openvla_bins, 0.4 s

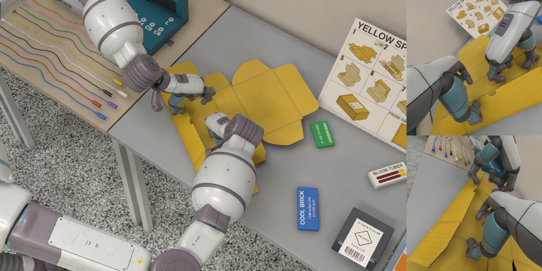R 44 29 1733, 1 53 85, -38 -78 50, 36, tips 23 19 140, 23 96 142, 8 54 93. L -31 -87 1750, 10 50 86, -91 39 -12, 32, tips 23 -22 138, 24 -94 139, 8 -54 93. Base. Camera 1483, 0 -54 -84

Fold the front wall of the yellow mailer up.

129 117 109 131 131 131 73 127 129 128 128 129 127 128 128 128 187 93 94 123 119 136 86 124 128 130 127 127 131 128 128 128 128 128 128
